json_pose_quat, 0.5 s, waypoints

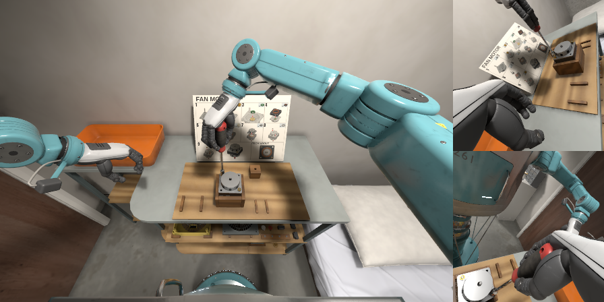R 461 18 267, -7 -3 -100, -58 82 1, 18, tips 15 29 124, 23 62 125, 7 62 124. L 398 287 202, -1 -1 -100, -76 64 0, 31, tips 15 -24 124, 24 -70 125, 6 -70 125. Base. Head 0 47. Camera 144 0 576, 68 0 -73, 0 -100 0
{"right": {"position": [0.461, 0.018, 0.267], "rotation": [0.036, 0.303, -0.952, 0.004], "gripper": 0.018, "thumb": [0.015, 0.029, 0.124], "index": [0.023, 0.062, 0.125], "middle": [0.007, 0.062, 0.124]}, "left": {"position": [0.398, 0.287, 0.202], "rotation": [0.005, 0.421, -0.907, 0.001], "gripper": 0.031, "thumb": [0.015, -0.024, 0.124], "index": [0.024, -0.070, 0.125], "middle": [0.006, -0.070, 0.125]}, "base": [0.000, 0.000, 0.000], "head": [0.000, 0.823]}

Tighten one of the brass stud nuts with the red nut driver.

{"right": {"position": [0.460, 0.018, 0.267], "rotation": [0.034, 0.421, -0.907, 0.012], "gripper": 0.003, "thumb": [0.017, 0.042, 0.121], "index": [0.022, 0.054, 0.123], "middle": [0.006, 0.056, 0.122]}, "head": [0.002, 0.824]}
